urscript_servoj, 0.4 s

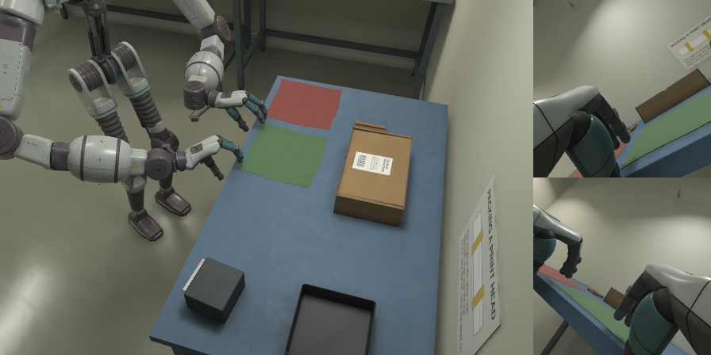R joints 44 48 -65 98 29 14 21, 657 -53 882, 47 61 -64, 39 51 77, 75, tips 10 -27 145, 30 68 155, 5 69 154. L joints 23 29 -54 114 -61 -85 85, 600 145 887, 68 34 -65, -58 -29 -76, 74, tips 10 26 145, 30 -68 154, 6 -68 154. Torso joints 545. Base. Camera 1405 -814 1939, -43 53 -74, 78 62 0
servoj([0.7751, 0.8448, -1.1413, 1.7166, 0.5070, 0.2423, 0.3602]) # right
rq_move(95) # right
set_thumb([0.010, -0.027, 0.145]) # right
set_index([0.030, 0.068, 0.155]) # right
set_middle([0.005, 0.069, 0.154]) # right
servoj([0.4000, 0.5129, -0.9460, 1.9831, -1.0598, -1.4813, 1.4836]) # left
rq_move(97) # left
set_thumb([0.010, 0.026, 0.145]) # left
set_index([0.030, -0.068, 0.154]) # left
set_middle([0.006, -0.068, 0.154]) # left
set_torso([0.545])
set_base([0.000, 0.000, 0.0000])

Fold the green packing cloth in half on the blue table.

servoj([0.7954, 0.8112, -1.1664, 1.6568, 0.4963, 0.2668, 0.3703]) # right
servoj([0.4011, 0.5107, -0.9534, 1.9372, -1.0652, -1.4641, 1.5245]) # left
rq_move(98) # left
set_base([0.000, 0.000, 0.0002])
